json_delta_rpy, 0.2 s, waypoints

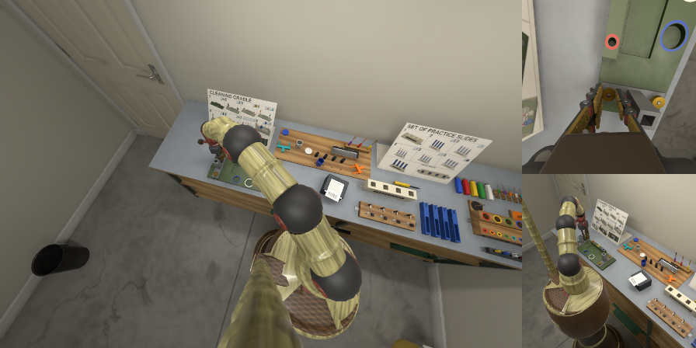R 449 609 51, -1 0 -100, -97 -26 1, 25. Base. Camera 34 220 1015, 37 11 -92, 31 -95 0

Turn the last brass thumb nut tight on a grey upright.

{"arm": {"position": {"x": 0.5, "y": -0.1, "z": -0.1}, "rotation": {"roll": -0.2, "pitch": -0.1, "yaw": -29.5}, "grip": 0.11}, "base": {"forward": 0.0, "left": -0.1, "turn_left": 0.0}}
